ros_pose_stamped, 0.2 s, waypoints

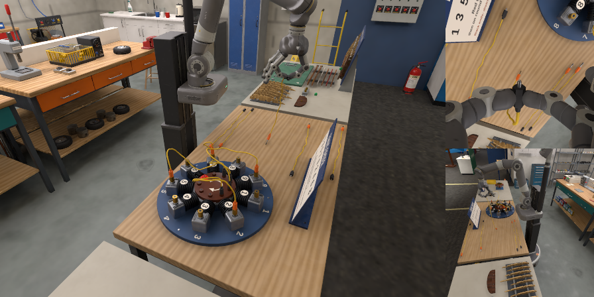R 511 -151 1273, -6 2 -100, -95 -30 5, 7, tips 0 -17 158, 30 94 176, 0 13 160, -30 95 176. Base. Camera 571 -1275 1644, -25 79 -56, 96 29 0
pose: {position: {x: 0.5107, y: -0.1508, z: 1.2728}, orientation: {x: 0.805, y: -0.592, z: -0.029, w: 0.009}}
gripper: {position: 0.0071}
thumb: {thumb_x: 0.0000, thumb_y: -0.0171, thumb_z: 0.1577}
index: {index_x: 0.0303, index_y: 0.0942, index_z: 0.1759}
middle: {middle_x: 0.0000, middle_y: 0.0133, middle_z: 0.1600}
ring: {ring_x: -0.0303, ring_y: 0.0946, ring_z: 0.1762}
base: {forward: 0.0000, left: 0.0000, turn_left: 0.000}

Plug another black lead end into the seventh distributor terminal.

pose: {position: {x: 0.5034, y: -0.2026, z: 1.2375}, orientation: {x: 0.775, y: -0.632, z: -0.023, w: 0.007}}
gripper: {position: 0.0000}
thumb: {thumb_x: 0.0000, thumb_y: -0.0121, thumb_z: 0.1553}
index: {index_x: 0.0303, index_y: 0.0943, index_z: 0.1759}
middle: {middle_x: 0.0000, middle_y: 0.0034, middle_z: 0.1549}
ring: {ring_x: -0.0303, ring_y: 0.0951, ring_z: 0.1763}
